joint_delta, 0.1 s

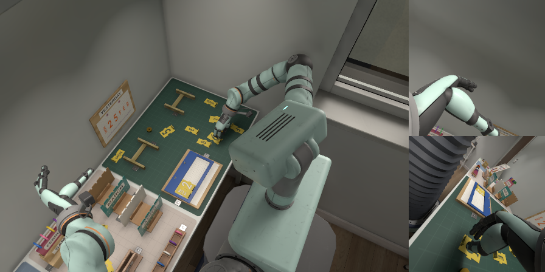R joints 37 89 -77 100 -48 37 75, 329 -383 49, -1 1 -100, 32 95 1, 12, tips 12 27 105, 20 51 105, 6 52 105. L joints 61 97 -21 128 -120 51 -68, 452 201 587, 44 -85 -28, -89 -45 -1, 81, tips 13 10 103, 18 -89 104, 3 -89 105. Torso joints 318. Base. Camera 38 335 1196, 26 -49 -83, -88 -47 0

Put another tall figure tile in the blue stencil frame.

R411525552541658348559501t500500500m500501500 L500500500500500501500500 B500500500
